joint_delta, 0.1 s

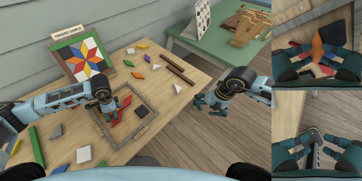R joints 59 86 -73 127 -100 80 -21, 358 -328 74, 0 0 -100, -46 -89 -1, 28, tips 19 -22 109, 19 22 109, -19 22 109, -19 -22 109. L joints 49 43 -70 121 -120 96 90, 366 125 28, 0 1 -100, 95 32 1, 21, tips 19 19 109, 19 -18 109, -19 -18 109, -19 18 109. Torso joints 698. Base. Head 0 55. Camera 125 -1 568, 57 0 -82, 0 -100 0

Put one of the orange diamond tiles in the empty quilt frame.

Rt500500500i500500500m500500500r500500500 L497494495491493494499485t500496498i500507496m500507496r500493496 B500500500
